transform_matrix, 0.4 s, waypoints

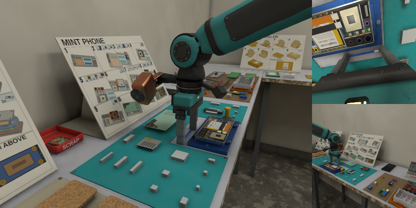R 580 -107 10, 0 0 -100, 0 100 0, 91. Camera 406 419 275, 44 -84 -31, -89 -46 0
matrix: -1.000 -0.002 -0.004 0.580 -0.002 1.000 -0.001 -0.107 0.004 -0.001 -1.000 0.010; gripper: 0.091

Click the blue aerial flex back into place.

matrix: -1.000 -0.002 -0.004 0.580 -0.002 1.000 -0.001 -0.108 0.004 -0.001 -1.000 0.016; gripper: 0.080
